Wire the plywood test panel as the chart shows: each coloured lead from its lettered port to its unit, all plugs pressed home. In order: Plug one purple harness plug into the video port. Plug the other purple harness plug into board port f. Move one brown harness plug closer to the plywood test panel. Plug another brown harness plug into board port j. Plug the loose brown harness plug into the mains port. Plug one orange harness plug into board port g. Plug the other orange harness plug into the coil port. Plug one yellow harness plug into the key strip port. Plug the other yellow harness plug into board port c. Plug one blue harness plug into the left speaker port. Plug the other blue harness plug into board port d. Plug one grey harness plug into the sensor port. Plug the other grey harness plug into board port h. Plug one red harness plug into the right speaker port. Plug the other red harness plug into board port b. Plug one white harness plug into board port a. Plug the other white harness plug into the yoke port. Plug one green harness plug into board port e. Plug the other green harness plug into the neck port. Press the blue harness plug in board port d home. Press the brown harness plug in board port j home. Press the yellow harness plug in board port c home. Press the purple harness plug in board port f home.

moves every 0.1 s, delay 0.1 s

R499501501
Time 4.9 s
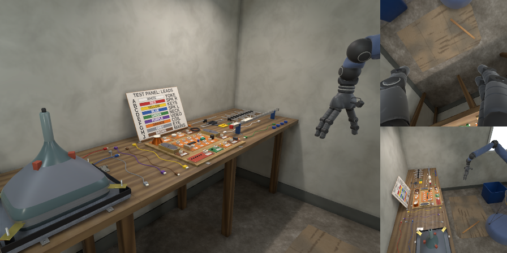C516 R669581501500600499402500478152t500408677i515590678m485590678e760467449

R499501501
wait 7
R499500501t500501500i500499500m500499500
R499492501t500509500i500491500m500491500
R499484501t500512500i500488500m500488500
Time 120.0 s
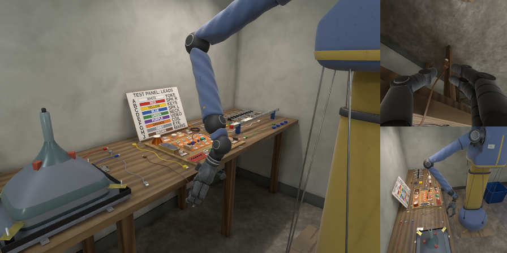C516 R508643472457590503500503400031t500472677i515526678m485526678e515486552

R511481515
R511482515500500499500
R509486513
R507490509
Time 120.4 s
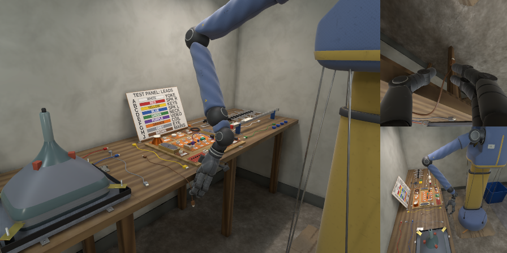C516 R512636477458591503500504400034t500471677i515528678m485528678e515478557

R504495505t500499500
hold
Rt500498500
hold
R501501500500500500500
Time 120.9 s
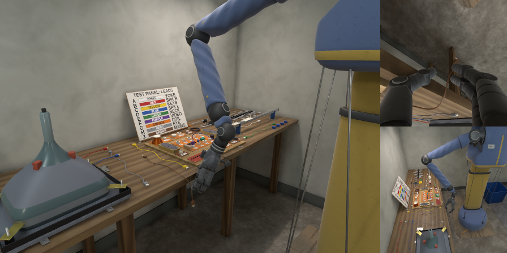C516 R514634479458591504500504400034t500471676i515528678m485528678e515477558

R501501501499500500500t500498500
R502502500496500501500t500498500
R503503500492501502500t500498500
R504504500489501503500
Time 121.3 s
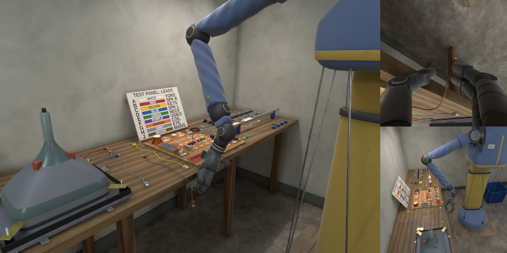C516 R514634479457590500499499400035t500470676i515528678m485528678e516477559

R503504499486501504500t500500501
R503505498484500504500t500501500
R501507496484500504500
R497510494486500504500
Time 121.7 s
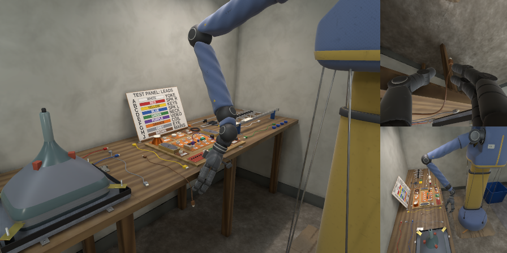C516 R515636478453587483498479402035t500470677i515528678m485528678e519478561

R495511493491500503500
R494510492494500502500
R495508494
R497506496
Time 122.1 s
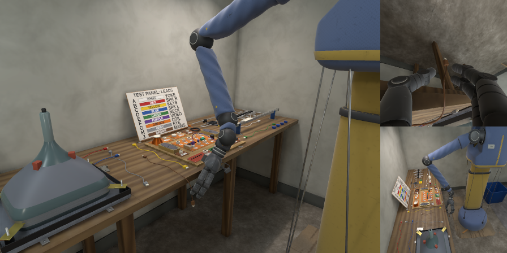C516 R512640475450583475498470405035t500470676i515528678m485528678e520483560

R499503498
R500501499
hold
hold
R498504498500499499500t500505500i500495500m500495500
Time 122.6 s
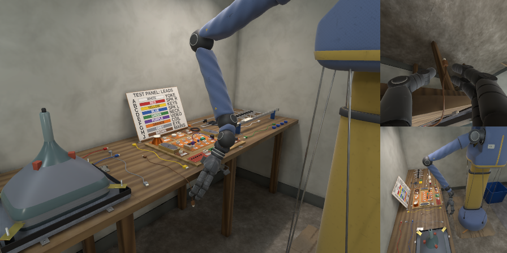C516 R511641474450583475498470405035t500470676i515528678m485528678e520483559

R495508496
R493513493500499499500t500505500i500495500m500495500e495503492
R493515493500499499500i500498499m500498499
R493513494t500506499i500495499m500496499
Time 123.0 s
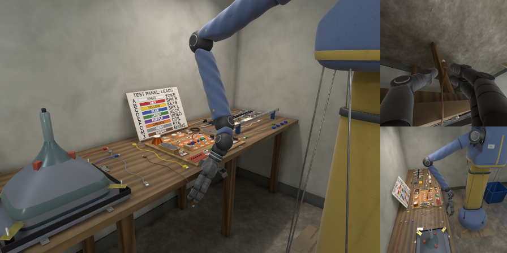C516 R509645472452584474499470405025t500476676i515523678m485523678e519485558

R497510497t500502500i500498500m500499500
Rt500505498i500495499m500496499
Rt500498501i500501501m500501501
Rt500503501i500497501m500498501
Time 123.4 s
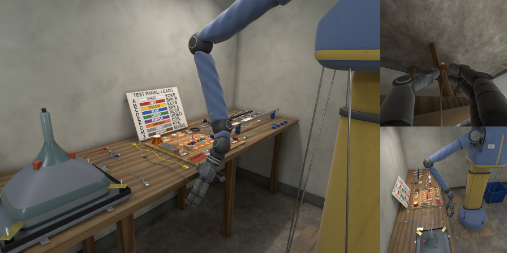C516 R508648471452584474499470405017t500480675i515519677m485520677e519487555

Ri500496501m500497501
Rt500505500i500495500m500495500
Rt500505500i500494500m500495500
Rt500505500i500494500m500495500
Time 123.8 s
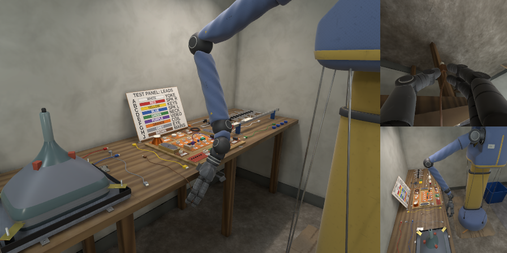C516 R507648471452584474499470405010t500483677i515516679m485516678e519487555

Rt500505500i500494500m500495500
Rt500500499i500499499m500495500
Rt500499500m500495500
Rm500495500
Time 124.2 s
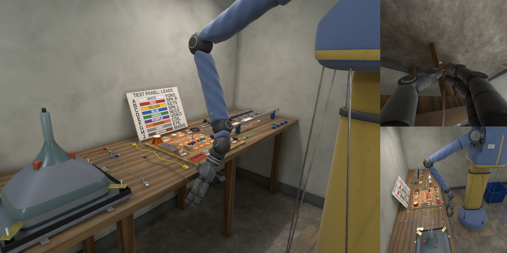C516 R507648471452584474499470405005t500485677i515514679m485511678e519487555

Rt500504499i500495499m500499499
Rt500509497i500492498m500497498
Rt500513495i500489497m500495497
Ri500489495m500494497
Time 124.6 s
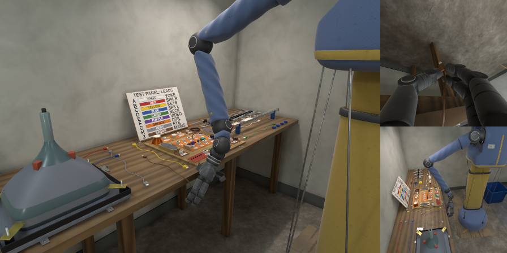C516 R507648471452584474499470405000t500488676i515513679m485507676e519487555

Ri500487495
Ri500486494
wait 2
R502496499t500510496i500485494m500497499
R503490498i500484494
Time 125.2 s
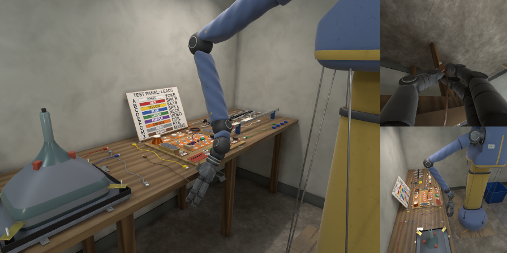C516 R507648471452584474499470405000t500489676i515513679m485504675e519487556

R504480497502498500500
R505472496504495500500m500497499
R503463497508491499500
R501457498511487499500
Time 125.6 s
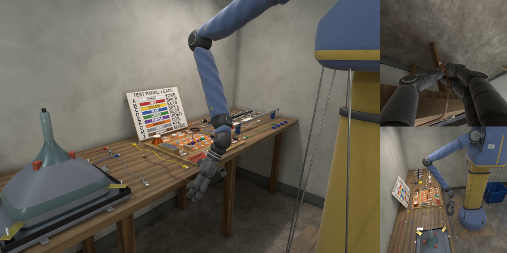C516 R509639470454585475504474404000t500489676i515513679m485503675e517478559

R496452502513482498500
R492450507513479496500
R486448512511478494500
R483447517508478492500
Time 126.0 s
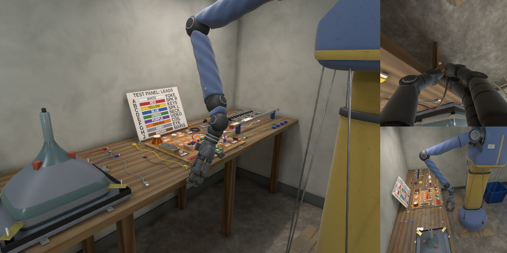C516 R507619471463590480528490405000t500489676i515513679m485503675e515457567

R479446520506479490500
R478446522504480490500i500484493
R477446522503480490500
R478446522502479489500
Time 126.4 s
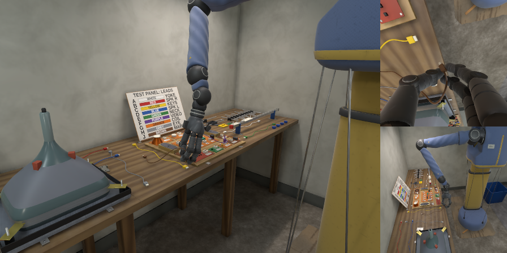C516 R499597480480595478554492416000t500489676i515513679m485503675e521433577

R477446522501479489500
R477447522500479490500e520470517
R476448523499479493500
R473446525498478495500
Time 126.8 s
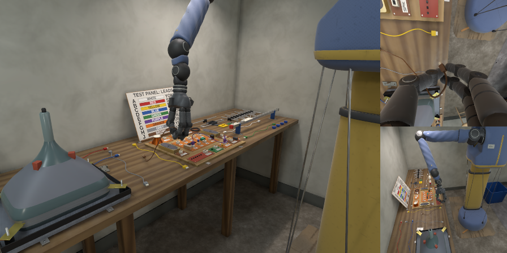C516 R490576488499597475574484435000t500489676i515513679m485503675e529419584

R472447528497479498500
R473453527496480500500i500483492
R472454528495480502500
R472455528494480504500
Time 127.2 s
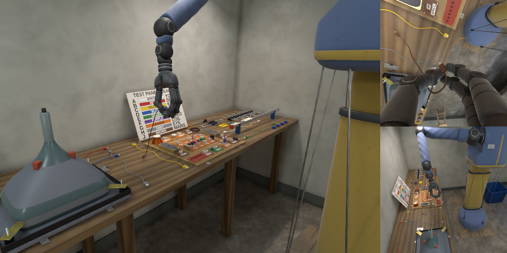C516 R478554499508595471590481461000t500489676i515513679m485502675e537410588

R471455529494481505500
R471455530494481505500
R471454529494481505500e509491504
R472456528494481505500e505494502
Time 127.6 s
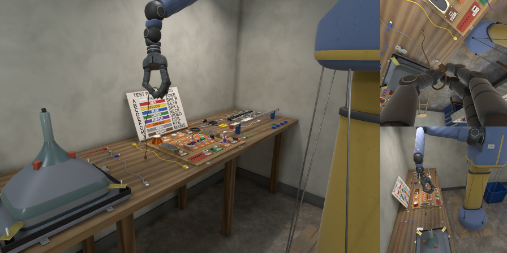C516 R466535512510593465598486489000t500489676i515513679m485502675e543403591

R475460525494483505500e502494500
R479466521495485505500e498496498
R485475515496489504500
R491484509498494502500
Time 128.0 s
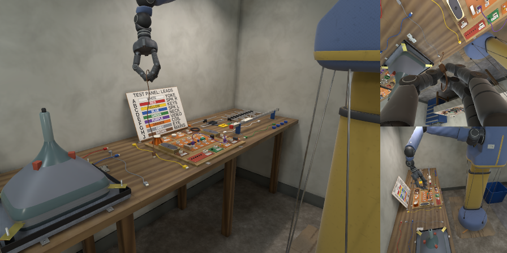C516 R456519521512591460599493513000t500489676i515513679m485502675e544400591

R497493505499497501500
hold
Rt500509496i500483492
hold
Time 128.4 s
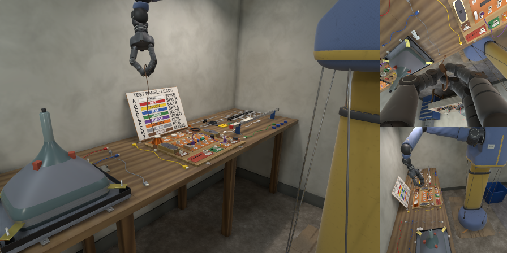C516 R454517523512591459598495518000t500489676i515513679m485502675e544400591

hold
hold
hold
R503500499
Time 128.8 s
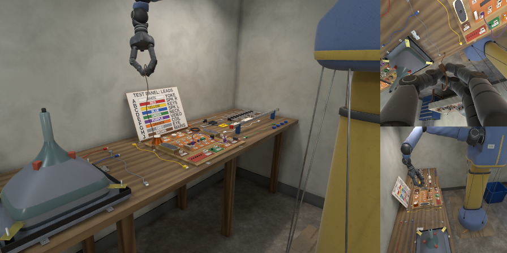C516 R454517523512591459598495518000t500489676i515512679m485502675e544400591

hold
hold
R502499500
hold
